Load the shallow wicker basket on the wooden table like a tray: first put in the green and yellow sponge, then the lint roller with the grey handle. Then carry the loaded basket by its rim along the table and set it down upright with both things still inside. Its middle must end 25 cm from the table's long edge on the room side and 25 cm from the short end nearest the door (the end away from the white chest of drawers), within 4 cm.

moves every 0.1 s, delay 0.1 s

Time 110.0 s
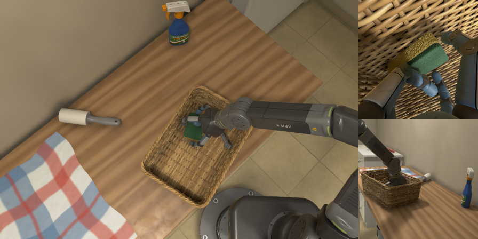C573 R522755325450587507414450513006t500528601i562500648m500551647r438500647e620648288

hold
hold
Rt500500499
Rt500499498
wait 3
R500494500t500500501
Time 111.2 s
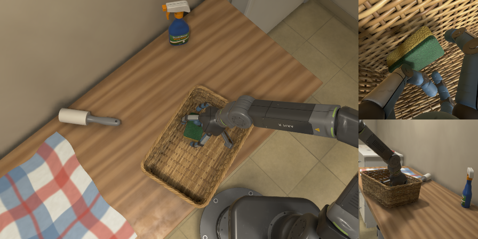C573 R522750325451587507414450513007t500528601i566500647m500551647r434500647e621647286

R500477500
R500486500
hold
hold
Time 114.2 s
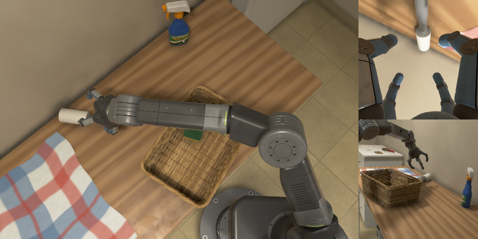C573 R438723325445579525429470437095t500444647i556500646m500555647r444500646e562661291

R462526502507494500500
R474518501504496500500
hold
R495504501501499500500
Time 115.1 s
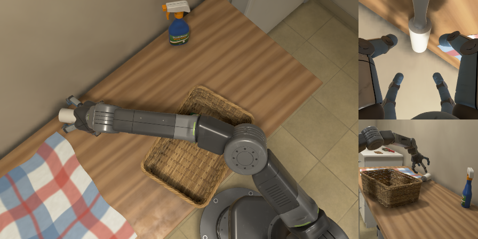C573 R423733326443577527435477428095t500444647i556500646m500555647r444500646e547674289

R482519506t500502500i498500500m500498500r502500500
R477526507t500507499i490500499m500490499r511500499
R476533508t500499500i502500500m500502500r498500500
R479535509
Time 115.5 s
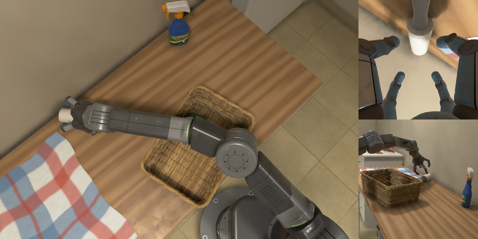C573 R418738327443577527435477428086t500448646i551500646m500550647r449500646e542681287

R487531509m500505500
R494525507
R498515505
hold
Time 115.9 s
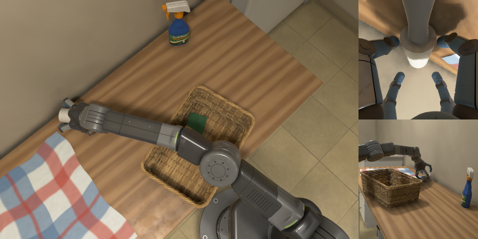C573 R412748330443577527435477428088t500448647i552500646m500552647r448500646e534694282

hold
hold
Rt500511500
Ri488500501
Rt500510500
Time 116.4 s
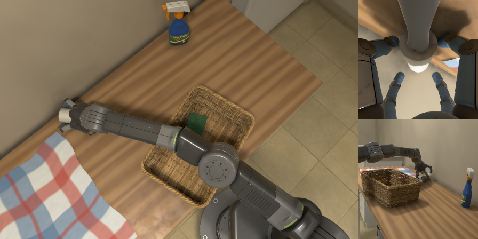C573 R412751330442577527435477428088t500449647i552500646m500553647r448500646e534695282

Rt500505500i490500501
Rt500504500
Rt500505499
Rt500507498
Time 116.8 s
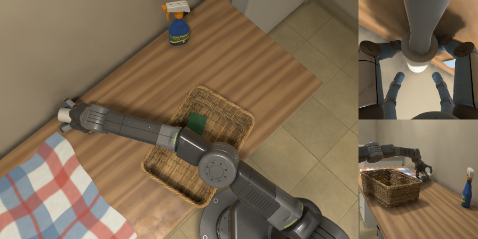C573 R412751330442577527435477428080t500457647i545501648m500553647r448500646e534695282

Rt500507498
hold
hold
R501491499
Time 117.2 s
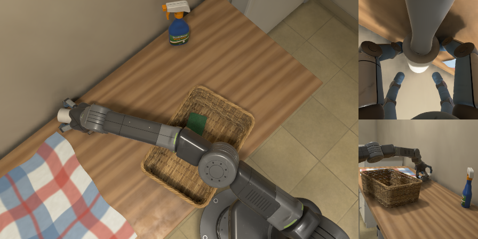C573 R412751331442577527435477428076t500460646i546503648m500553647r448500646e534695282

R503482498
R512470495500498500500
R523464490500496500500
R536461485500494500500
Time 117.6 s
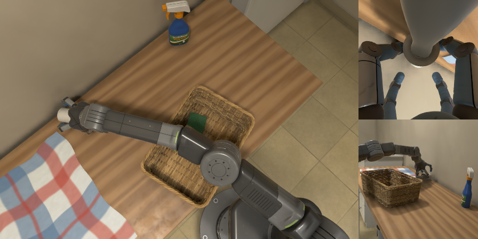C573 R413748330442577527435477428076t500461646i546503648m500553647r448500646e536691284

R544464481500493500500
R549467479499493500500
R551468478499492499500
R551467477499492499500
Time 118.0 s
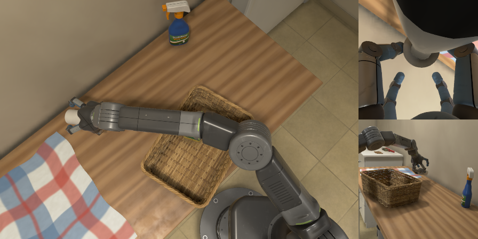C573 R427734325440577523441477423076t500461646i547503648m500553647r448500646e553672292

R550467478499492499500
R548468478499492500500
R545470480499493500500
R537476483499494500500
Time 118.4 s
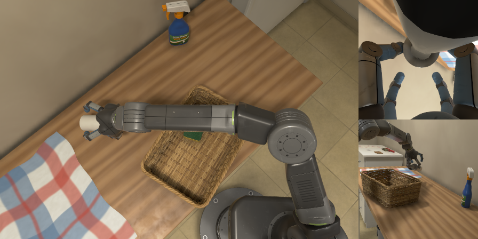C573 R444723317439577517448476418076t500461646i547503648m500553647r448500646e571657293

R527482488499495499500
R515489493
hold
hold
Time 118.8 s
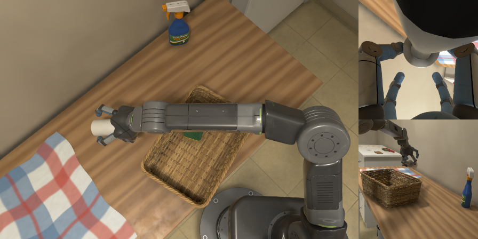C573 R455716313438577513452476415076t500461646i547503648m500553647r448500646e583651293

hold
R500500500
hold
R504498498500499500500
R512494496500497500500
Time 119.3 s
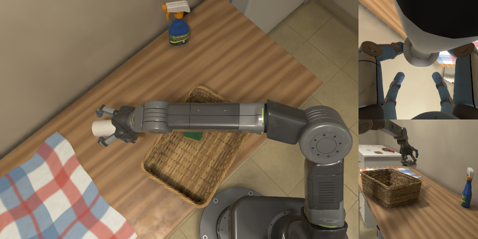C573 R455716312438578512453476415076t500461646i547503648m500553647r448500646e583651293

R523491491500493500500
R534491486500489500500
R544493481499486500500
R552496478499484500500e557511510
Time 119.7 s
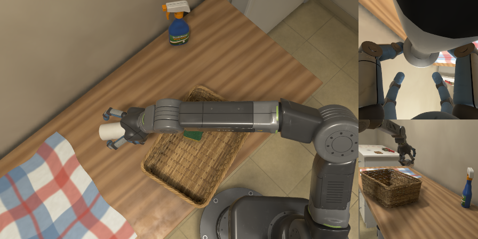C573 R463713309437578507460476411076t500461646i547503648m500553647r448500646e590650293

R557498476499482500500e561517510
R559499474499482500500
R560500474498481500500
R560503474498481500500
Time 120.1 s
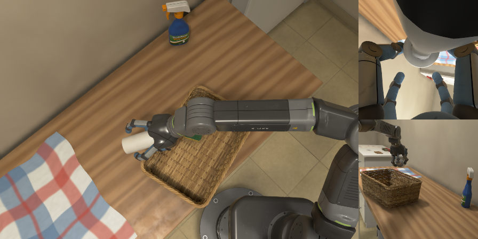C573 R483712301437578494479475406076t500461646i547503648m500553647r448500646e610654296

R555513477498483499500
R545529480499488499500
R533545485
R522557490500497500500
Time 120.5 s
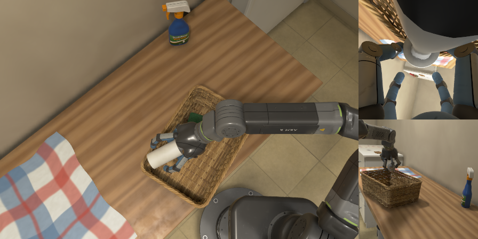C573 R501718294440578482495474404076t500461646i547503648m500553647r448500646e628664297

R515562493
R511562495
R508555496
R505543497
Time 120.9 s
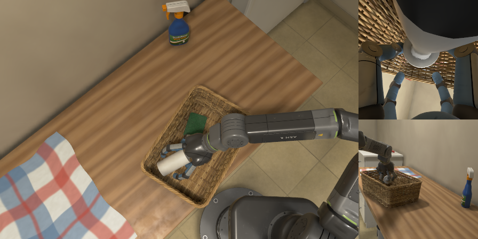C573 R506739291440577481497474404076t500461646i547503648m500553647r448500646e633669298

R503528499
R501514500
hold
hold
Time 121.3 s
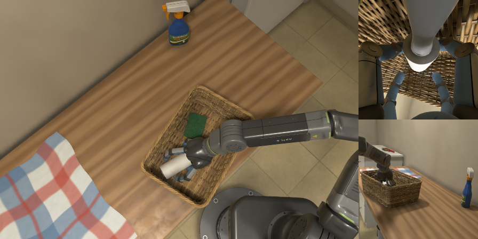C573 R507748291440578481497474404076t500461646i547503648m500553647r448500646e632671300

R500500500
hold
Rt500488500i509500500
Rt500475500i517500500
Rt500472499i518500499
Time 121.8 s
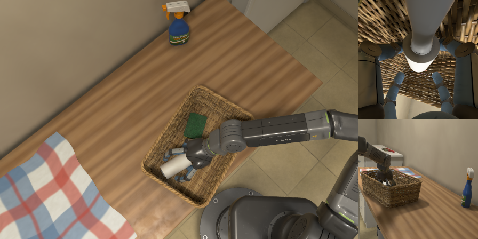C573 R507749291440578481497474404081t500456646i550503649m500553647r448500646e631670300

Rt500484499i509499499
Rt500501500i507498498
Rt500509501i505497498
Rt500509501i503496499
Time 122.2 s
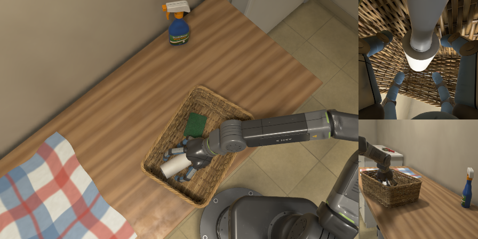C573 R507748291440578481497474403101t500436646i557503648m500553647r448500646e631670300

Ri501495500
Ri499495501
R500501500i497495502
R500501500500500500500i496497503
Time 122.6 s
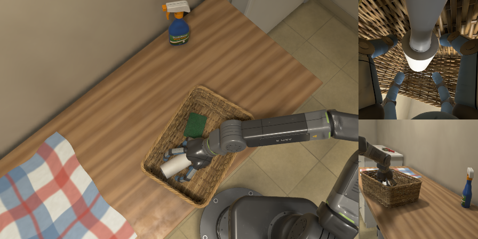C573 R507748291440578481497474404092t500444647i556500647m500553647r448500646e631670300

Ri496500503
Ri498503502
Ri502506501
Ri506508498
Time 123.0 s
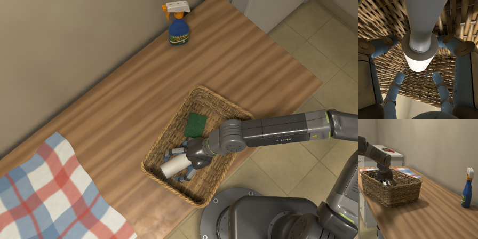C573 R507749291440578481497474404092t500445647i551500650m500553647r448500646e631670300

R501495500499501500500i508507496
R503487500498503499500i507503496
R505474500496506498500i503497498
R508460500494508496500t500499500i500494500
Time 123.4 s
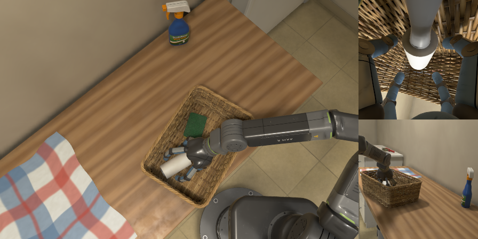C573 R508746291440578481495472404092t500445647i558507646m500553647r448500646e632670300

R511449500492511495500i499494500
R514441500490513494500e516484479
R516440500489515494500i499498500e515484478
R517441500489516493500
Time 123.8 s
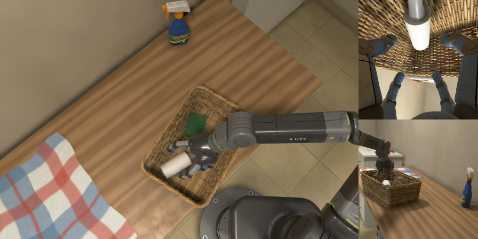C573 R511732291442580482483466408093t500444647i557501646m500553647r448500646e636664293

R518447499488516493500e512489481
R519454499488516493500e512497488
R520465500488516493500e512503492
R522476500488516493500e512506495
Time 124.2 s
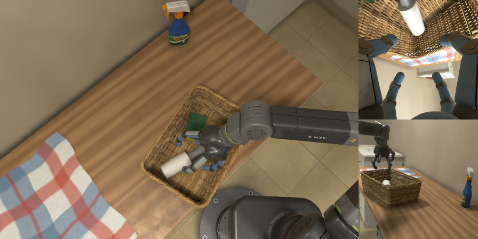C573 R518711291446582482460456420093t500444647i557500646m500553647r448500646e641660287

R523486500488516493500e514506493
R526496500488516493500e515504489
R529503500488516493500e518507488
R533508500488516493500e521513489
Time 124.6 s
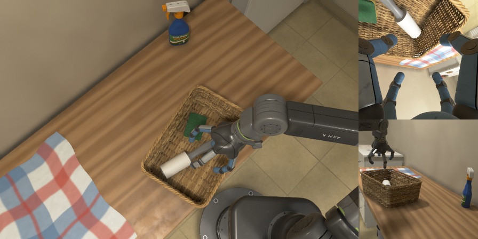C573 R526707291450584480442450436093t500444647i557500646m500553647r448500646e646662284

R537511501488516493500e524515486
R540514501488516492500e525512480
R542516500489516492500e525508474
R542516500489516493500
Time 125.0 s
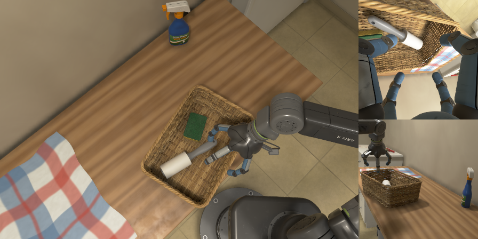C573 R537710292452585478428448453093t500444647i557500646m500553647r448500646e654666279

R538515500490514494500
R531513500492511495500
R521509500495507496500
R511505500
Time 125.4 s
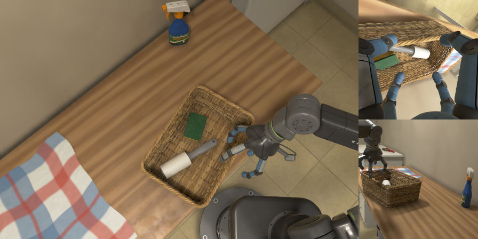C573 R552715292455586476417450474093t500444647i557500646m500553647r448500646e662668270

hold
hold
hold
R498507499t500503500i497500500m500497500r503500500
R496515497t500509500i491500500m500492500r508500500
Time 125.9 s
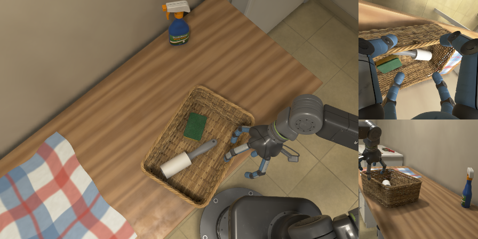C573 R553716292456586475416451476093t500444647i557500646m500553647r448500646e663668268

R493527495t500512500i488500500m500488500r512500500
R491534494t500512500i488500500m500488500r512500500
R489538493t500512500i488500500m500489500r510500500
R489538493t500505500i489500500m500495500r505500500
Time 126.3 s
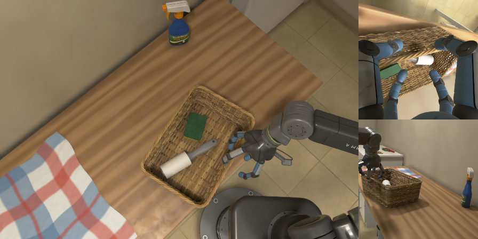C573 R551725290456586475416451476069t500456647i545500647m500542647r459500647e663669269

R490538493t500505500i495500500m500496500r504500500e495503512
R491536493t500501500m500499500r501500500
R492531494t500507498i493500498m500491498r509500498
R493525495t500502500i498500500m500499500r501500500
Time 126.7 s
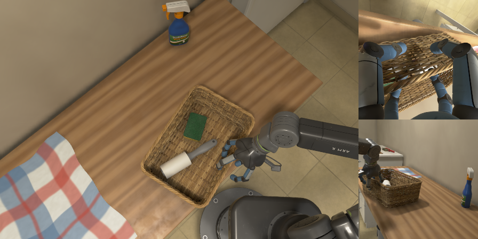C573 R548738288456586475416451476059t500462647i538500646m500537647r463500646e661669273

R496516497t500506499i492500498m500492498r508500498
Rt500499501i501500501m500503501r497500501
hold
Rt500497501
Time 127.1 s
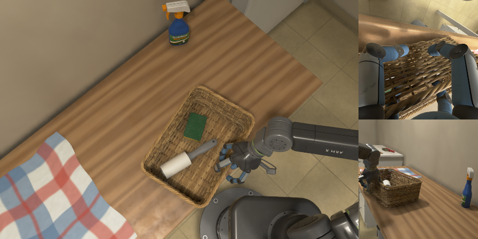C573 R546743287456586475416451476050t500466646i533500646m500533646r468500646e659669276

hold
hold
Rt500512503i492500502m500492502r508500502
Rt500510503i487500497m500486497r513500497
Rt500510503i483500494m500483494r517500494
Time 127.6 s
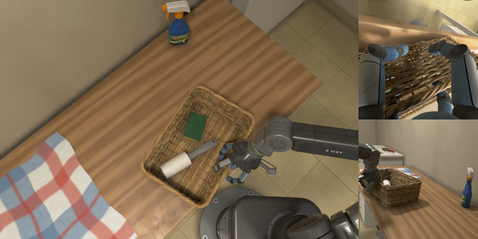C573 R546743287456586476416451476048t500469649i533500648m500533648r467500648e659669276

Rt500516499i483500494m500483494r517500494
Rt500518497i485500494m500485494r514500494
Ri487500495m500486494r513500495
Rt500510496i487500494m501485491r513500493
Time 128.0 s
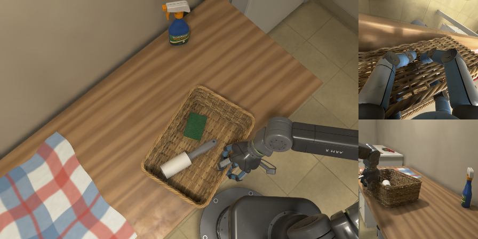C573 R546743287456586476416451476015t500485649i513500641m499516642r484500642e659669276

Rt500514494i487500494m503485491r514499493
Rt500519491i487501493m504486492r513498493
Rt500522488m505487493r512497493
Rt500525485i490503494r511496494
Rt500526482r511495494
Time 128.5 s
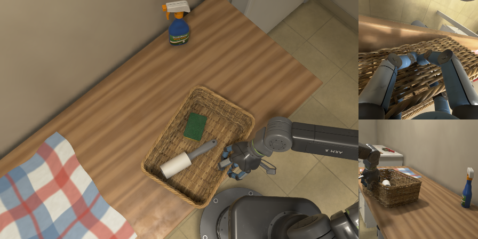C573 R546744287457587475416451476010t500488649i509498640m497515641r486503641e659669276

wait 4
R499498501
hold
hold
hold
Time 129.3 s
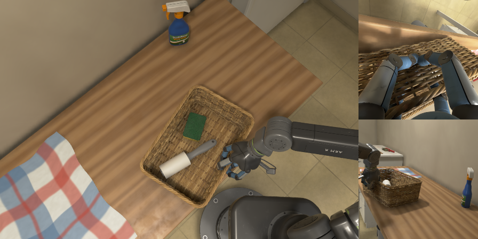C573 R546743287457587475416451477008t500492647i509500640m496516642r486504641e659669276

R501498500501500503500
R501497500503500504500
R501496500504500506500
R500495500505500507500
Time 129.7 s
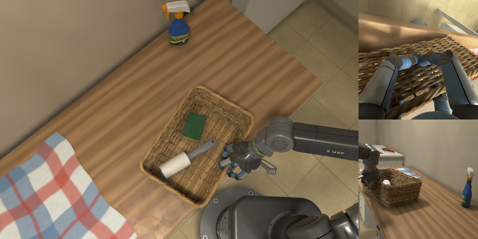C573 R546743287454586477417449476008t500492647i508500639m495516642r486505641e660669275

R501494500505500508500t500501500
R500493500505500508500
R501488500505500508500
R501483499504500507500t500506497r513496492
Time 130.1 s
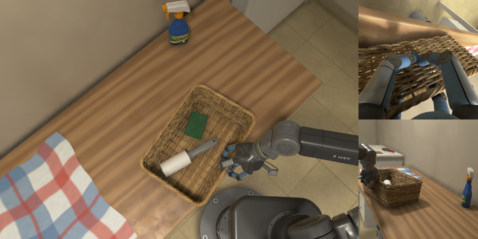C573 R546741287448583481421444473011t500488649i508499639m494515642r484502642e664672271

R501477500504500507500t500510495i493503496r514498492
R501477500t500515492i495502497m511487492r515499491
R500483500503500504500
R500490500502500503500t500506497
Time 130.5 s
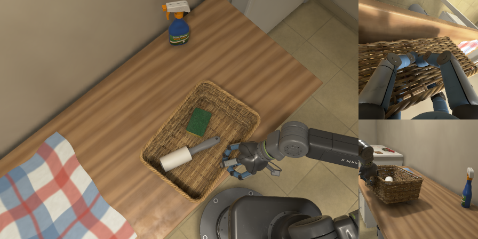C573 R546734287444581483424441472011t500488648i506499638m492515642r483502643e667674267

R500496501t500509496
Rt500513494
Rt500517491
Rt500521489
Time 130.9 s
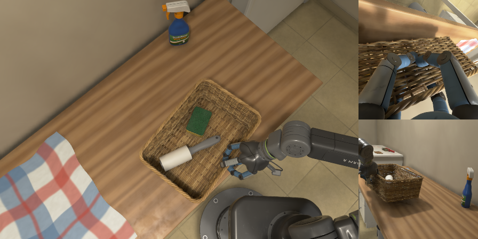C573 R546733287443580483425441471011t500488648i506499638m491515642r483502643e668675266

R500498500502500503500t500523486
R501498501
R504498506
R508499514
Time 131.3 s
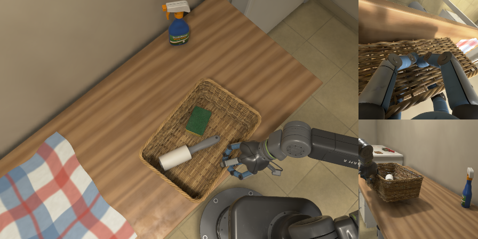C573 R546733287442580483425440471010t500490648i506501638m491516643r483503643e668675266

R513499525
R518499535
R524499545e503515506
R528499553e503517508
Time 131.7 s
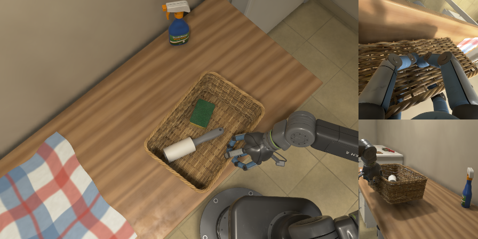C573 R551733296442580483425440471010t500490648i506501638m491516643r483503643e669677266

R531499558e501517511
R533499560e499516513
R533499560e497514515
R533499560e495513517
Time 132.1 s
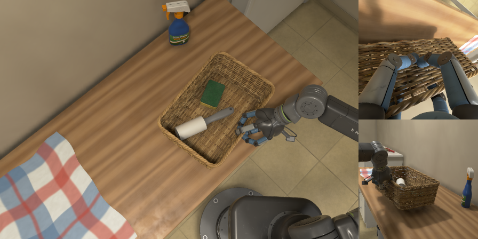C573 R559733313442580483425440471010t500490648i506501638m491516643r483503643e669682270

R533499560e493513520
R533498560e491512522
R532499560e488511524
R531500558e486511526
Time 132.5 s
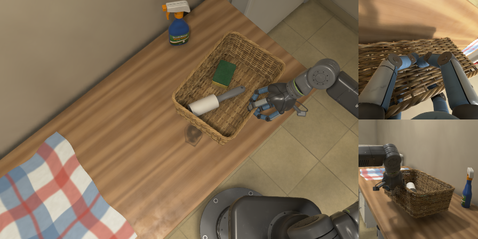C573 R571733337442580483425440471010t500490648i506501638m491516643r483503643e666686276

R528505552e486512524
R524511543e488513521
R515518528502500501500e492513515
R507522514501500500500e495512509
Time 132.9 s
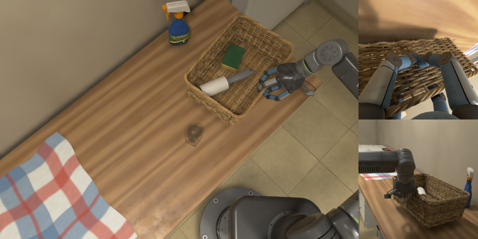C573 R579735353442580483425440471010t500490648i506501638m491516643r483503643e661689284

R502520504500500499500e497507506
R500515501500500498500e497503505
R500507500500501499500e498501503
R500503500e499501502
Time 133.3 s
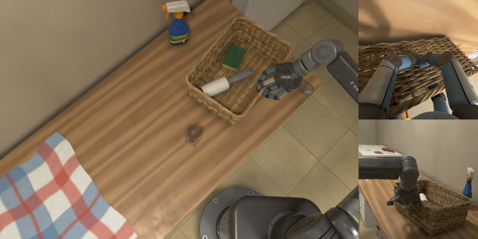C573 R581742357445582482424442472010t500491647i506501638m492517643r484504643e659692287

Rt500502499e500502501
R500500500501500501500
Rt500504498
Rt500508496m510487492
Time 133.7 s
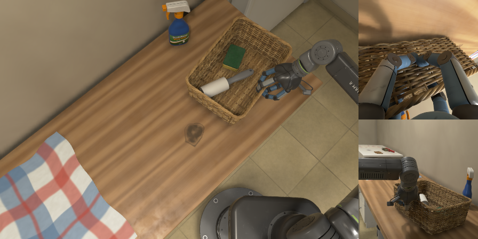C573 R581743357445582482423442472011t500488648i507499639m493515642r484502642e659692288

Rt500490498i508500500m500508499r492500499
Ri508501500r492501499
Rt500489498i508501500m500508499
Rt500489497i508500499m500508498r492501498
R500501499499500498500t500485500i513500504m503512503r489499503
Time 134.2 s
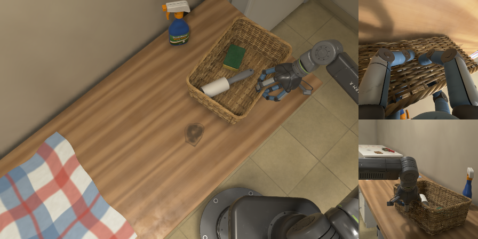C573 R581743357445582482423442472024t500481646i512500638m493520641r479503641e659692287

Rt500490501i516500506m505509504r491498504
R500501500t500496502i511500506m506504504r496497504
Ri507500504m504501503r499498503
Ri504500503r500499502
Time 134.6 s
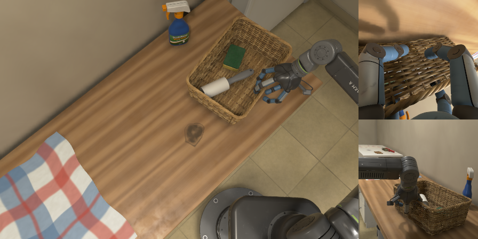C573 R581743356446582482423443472048t500467646i526500642m496531644r469502644e659691288

Rt500501500m501500502
Rm501500501
hold
Ri500500501
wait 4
R500501499
hold
hold
